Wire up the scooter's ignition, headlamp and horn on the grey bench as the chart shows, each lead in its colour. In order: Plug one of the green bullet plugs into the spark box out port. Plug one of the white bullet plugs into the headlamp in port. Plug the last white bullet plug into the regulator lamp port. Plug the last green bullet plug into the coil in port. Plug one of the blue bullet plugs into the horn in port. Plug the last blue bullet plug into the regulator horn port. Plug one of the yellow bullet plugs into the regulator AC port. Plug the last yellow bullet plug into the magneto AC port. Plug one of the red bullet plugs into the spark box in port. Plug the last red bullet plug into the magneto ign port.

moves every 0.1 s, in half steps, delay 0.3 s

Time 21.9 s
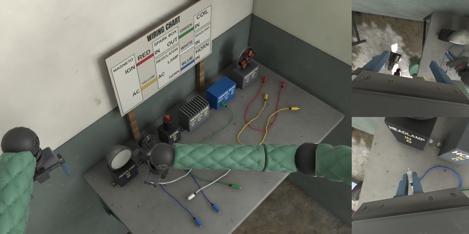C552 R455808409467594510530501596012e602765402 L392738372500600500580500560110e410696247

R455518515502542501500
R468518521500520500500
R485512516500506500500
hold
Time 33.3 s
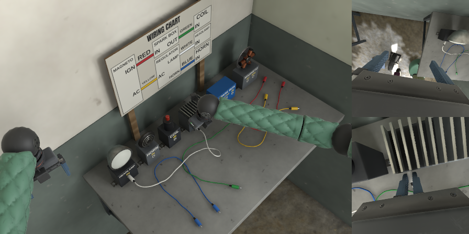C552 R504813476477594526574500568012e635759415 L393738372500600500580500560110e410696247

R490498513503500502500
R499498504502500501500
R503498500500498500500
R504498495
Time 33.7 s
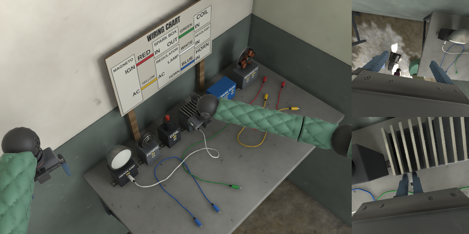C552 R504813476477594526574500567012e634759415 L393738372500600500580500560110e410697247

R504498495499500502500
hold
hold
hold
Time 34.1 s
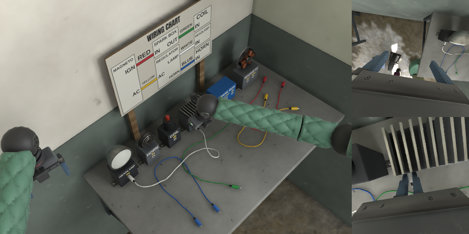C552 R504813476477594526574499568012e635759415 L392739373500600500580500560110e410697247

R504496498500500500500
hold
R504496498
hold
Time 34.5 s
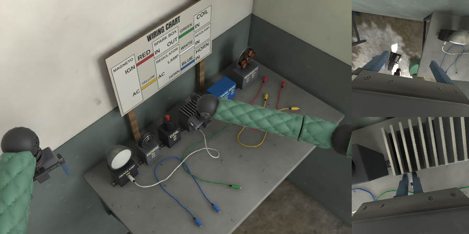C552 R504813476477594526574500567012e635760415 L392738372500600500580500560110e410696246

hold
hold
R504496498
hold
R504496498500500500514
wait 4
R507486495
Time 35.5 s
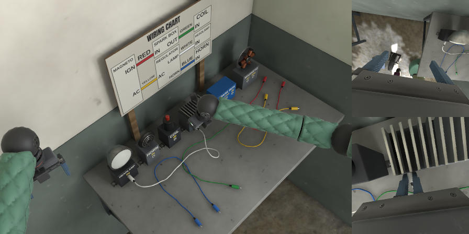C552 R504813476477594526574499567012e635760415 L392738372500600500580500560110e410696246

R514466486498498499500
R522454469498482499500
R530454452500456500500
R532470444499436502500
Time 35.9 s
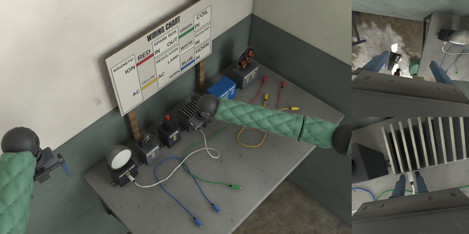C552 R504813476477594526574499567026e636759415 L392738372500600500580500560110e410696247

R527488443497426500500
R522500449497426500500
R521504450500424500500
R522506449500422500500
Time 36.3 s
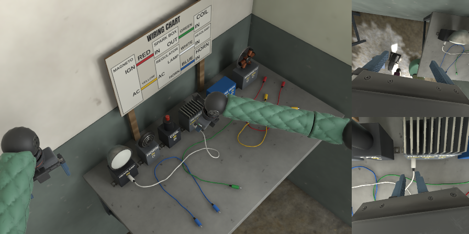C552 R509804467471594519553499585026e646756418 L392738372500600500580500560110e410696247

R524504447497424500500
R524502450497426500500
R525502449499424502500
R528504448500422500500
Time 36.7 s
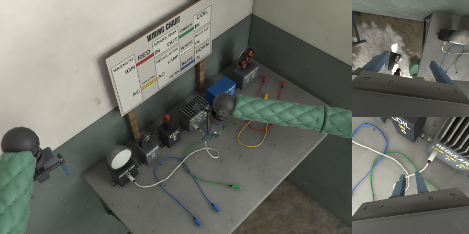C552 R513805456466594501499499600026e654751422 L392738372500600500580500560110e410697247

R527502450498424499500
R528502451498424499500
R528504451499424502500
R530504452499422502500
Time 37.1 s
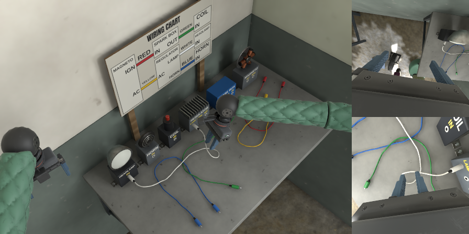C552 R518807445471594482447500585026e657747425 L392738372500600500580500560110e410696246

R531502454498424499500
R531502454498424499500
R529504454500424500500
R529504457500424500500
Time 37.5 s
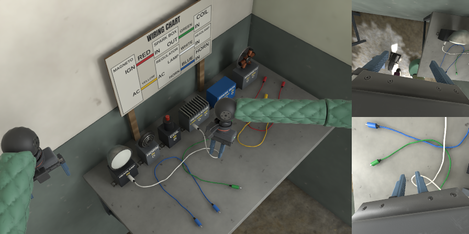C552 R523808435485594469410500543026e656743428 L392738372500600500580500560110e410697247

R530502455500424500500
R531502458500426500500
R531504458500424500500e466484514
R529502459498424499500
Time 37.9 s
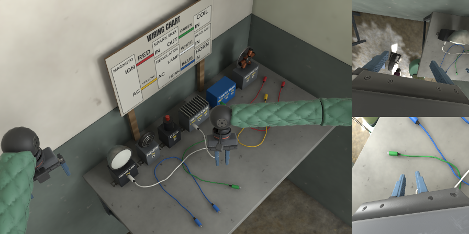C552 R529809425504594466401500488026e652741430 L392738372500600500580500560110e410696247

R527502460498424499500
R525504461500426500500
R526504464500430500500
R523502470500442500500
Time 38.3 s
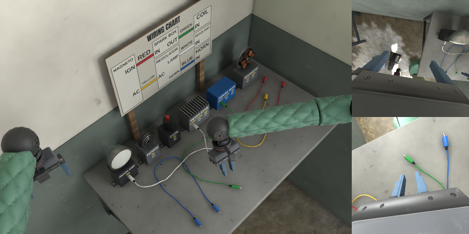C552 R535810416522594474422501438026e648737433 L392738372500600500580500560110e410696247

R517500478497458500500
R510498487498476499500
R505498497500490500500
hold
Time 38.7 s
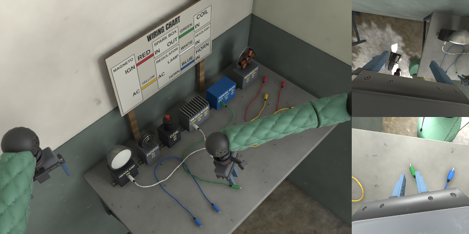C552 R539811409532594487461501408026e645735435 L392738372500600500580500560110e410696247

R503498500
hold
hold
R504510498
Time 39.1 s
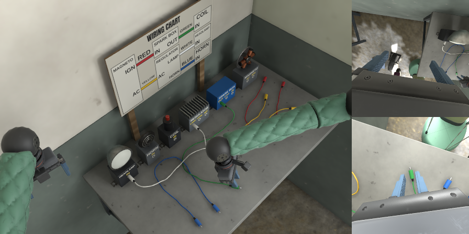C552 R540812407533594490472500404026e644734436 L392738372500600500580500560110e410696247

R504524498
R504532498
R503532500
R503530500
R503526500
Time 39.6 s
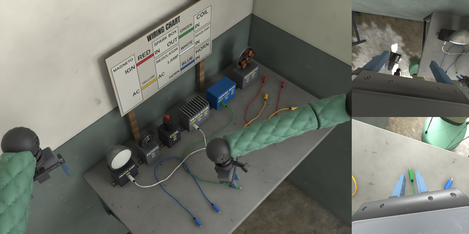C552 R540814407533594490472500404026e644735435 L392738372500600500580500560110e410696247

R503514500
hold
R501498498
R501498498502500501474
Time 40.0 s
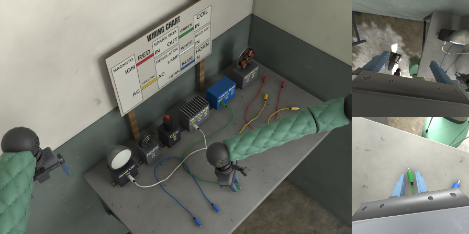C552 R541821407533594490472500404026e643737434 L392738372500600500580500560110e410696247

hold
hold
hold
hold
